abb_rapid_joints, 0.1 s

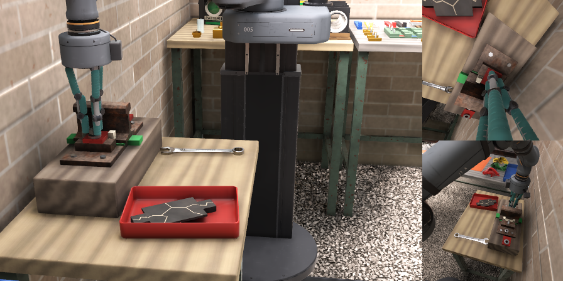R joints 24 9 57 69 -17 63 -123, 598 -318 143, 0 0 -100, 96 -30 0, 18. Torso joints 804. Base. Camera 1583 81 521, -92 -14 -37, -14 99 -1
MoveAbsJ [24.0,8.8,57.2,69.0,-17.2,63.1,-122.6], vmax, fine, tool0;
g_MoveTo 18.3;
Set_torso [804.2];
Set_base [0.0,0.0,0.0];

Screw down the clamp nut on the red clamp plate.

MoveAbsJ [23.9,8.9,57.2,68.9,-17.2,63.1,-122.2], vmax, fine, tool0;
g_MoveTo 8.5;
